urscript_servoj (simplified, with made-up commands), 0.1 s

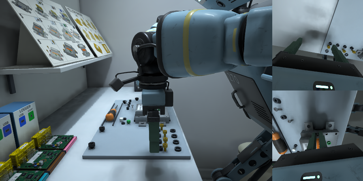R joints 144 15 -121 105 -71 62 158, 458 -46 51, 0 0 -100, -98 -19 0, 11. L joints 135 66 -104 117 96 -88 51, 447 327 93, 0 0 -100, 1 -100 0, 101. Torso joints 365. Base. Camera 451 759 308, 8 -97 -23, -100 -7 -4
right: servoj([2.5189, 0.2535, -2.1174, 1.8309, -1.2421, 1.0759, 2.7539])
right: rq_move(229)
left: servoj([2.3649, 1.1538, -1.8130, 2.0506, 1.6691, -1.5272, 0.8901])
left: rq_move(21)
set_torso([0.365])
set_base([0.000, 0.000, 0.0000])

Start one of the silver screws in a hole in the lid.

right: servoj([2.5243, 0.2490, -2.1235, 1.8321, -1.2386, 1.0702, 2.8236])
right: rq_move(202)
set_base([0.000, 0.000, 0.0003])
